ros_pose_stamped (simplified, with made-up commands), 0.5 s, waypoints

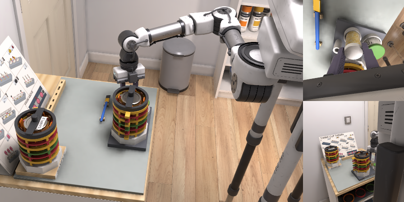R 625 -202 104, -7 13 -99, -87 -50 0, 37. Base. Camera 512 894 1005, 2 -77 -64, -99 -9 8
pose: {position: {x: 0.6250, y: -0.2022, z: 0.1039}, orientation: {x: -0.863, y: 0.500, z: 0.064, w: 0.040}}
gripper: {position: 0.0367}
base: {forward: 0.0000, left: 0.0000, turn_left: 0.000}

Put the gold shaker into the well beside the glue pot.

pose: {position: {x: 0.6251, y: -0.2020, z: 0.0912}, orientation: {x: -0.862, y: 0.500, z: 0.065, w: 0.039}}
gripper: {position: 0.0001}
base: {forward: 0.0000, left: -0.0003, turn_left: 0.000}
